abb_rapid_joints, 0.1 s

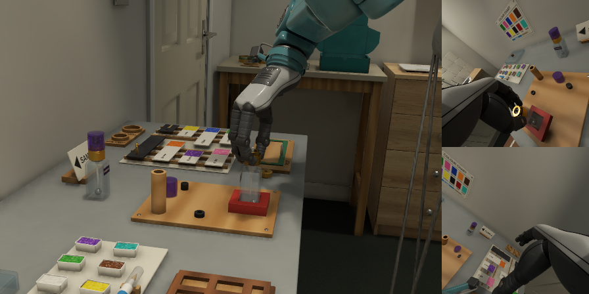R joints 75 18 -79 105 -140 94 -100, 469 -21 361, 0 0 -100, 100 0 0, 96, tips 15 -12 123, 21 106 124, 4 106 125. L joints 44 10 -84 76 22 -108 139, 393 122 99, -2 3 -100, -32 -95 -3, 19, tips 15 -29 124, 24 -64 125, 6 -63 125. Torso joints 541. Camera 223 833 332, 29 -91 -29, -95 -31 4
T_ROB_R: MoveAbsJ [74.8,18.1,-78.8,105.3,-140.2,94.5,-100.2], vmax, fine, tool0;
T_ROB_R: g_MoveTo 96.0;
T_ROB_R: Set_thumb [15.0,-12.0,123.1];
T_ROB_R: Set_index [21.2,105.6,124.3];
T_ROB_R: Set_middle [4.0,106.3,125.3];
T_ROB_L: MoveAbsJ [44.1,9.6,-84.1,75.8,22.0,-107.8,138.9], vmax, fine, tool0;
T_ROB_L: g_MoveTo 19.2;
T_ROB_L: Set_thumb [14.9,-28.9,123.8];
T_ROB_L: Set_index [24.4,-63.6,124.9];
T_ROB_L: Set_middle [5.9,-62.7,125.3];
Set_torso [540.8];

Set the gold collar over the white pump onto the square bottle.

T_ROB_R: MoveAbsJ [74.7,18.1,-78.8,105.2,-140.3,94.4,-100.2], vmax, fine, tool0;
T_ROB_L: MoveAbsJ [45.7,13.1,-89.4,81.5,20.7,-103.8,133.9], vmax, fine, tool0;
T_ROB_L: g_MoveTo 4.0;
T_ROB_L: Set_thumb [16.0,-42.2,120.0];
T_ROB_L: Set_index [23.1,-58.8,123.4];
T_ROB_L: Set_middle [5.6,-53.8,121.5];
